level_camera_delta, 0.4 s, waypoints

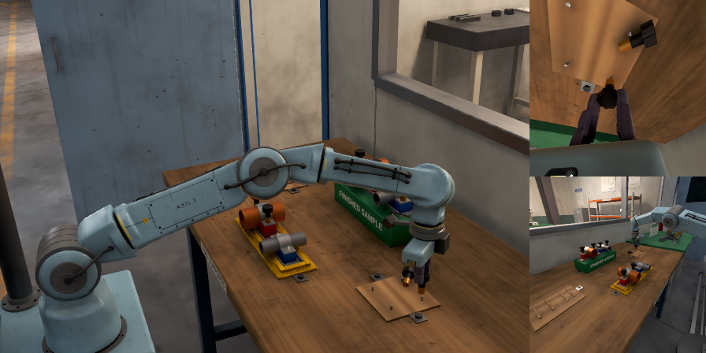R 295 703 1047, 0 100 -1, 57 1 82, 24. Base. Camera 774, -2 41 91, 100 6 0

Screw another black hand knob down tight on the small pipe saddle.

R454470532500446501490 B500500500
